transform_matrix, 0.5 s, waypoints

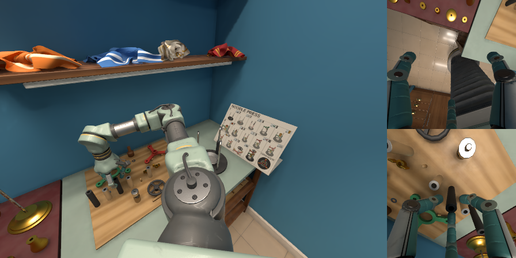R 426 -445 103, 0 0 -100, 52 86 0, 38, tips 0 -27 147, 23 13 147, -23 13 147. L 452 -29 325, 0 0 -100, 0 -100 0, 142, tips 0 82 147, 71 -41 147, -71 -41 147. Base. Head -84 32. Camera 35 -92 623, 9 -84 -53, -99 -10 0
right matrix: -0.856 0.517 -0.001 0.426 0.517 0.856 -0.002 -0.445 0.000 -0.003 -1.000 0.103; gripper: 0.038; thumb: 0.000 -0.027 0.147; index: 0.023 0.013 0.147; middle: -0.023 0.013 0.147
left matrix: 1.000 0.001 -0.003 0.452 0.001 -1.000 0.002 -0.029 -0.003 -0.002 -1.000 0.325; gripper: 0.142; thumb: 0.000 0.082 0.147; index: 0.071 -0.041 0.147; middle: -0.071 -0.041 0.147
base: 0.000 0.000 0.000
head: -1.466 0.560

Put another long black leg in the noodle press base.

right matrix: -0.856 0.518 0.000 0.426 0.518 0.856 -0.002 -0.445 -0.001 -0.002 -1.000 0.103; gripper: 0.020; thumb: 0.000 -0.017 0.146; index: 0.015 0.008 0.146; middle: -0.014 0.009 0.145
left matrix: 1.000 0.001 -0.003 0.451 0.001 -1.000 0.001 -0.029 -0.003 -0.001 -1.000 0.325
